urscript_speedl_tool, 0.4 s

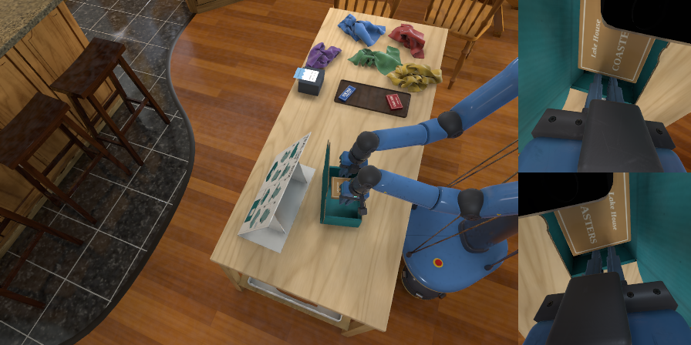R 266 1180 649, -22 98 -2, -97 -21 12, 13. L 252 1179 527, -20 98 6, 97 21 -12, 13. Base. Camera 1296, -6 87 49, 100 7 0

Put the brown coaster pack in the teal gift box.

speedl(in_tool([0.001, -0.002, 0.018, 0.00, 0.00, 0.02]), a=5) # right
rq_move(220) # right
speedl(in_tool([-0.003, 0.000, 0.018, -0.01, 0.01, 0.01]), a=5) # left
rq_move(220) # left
set_base([0.000, 0.000, 0.000])
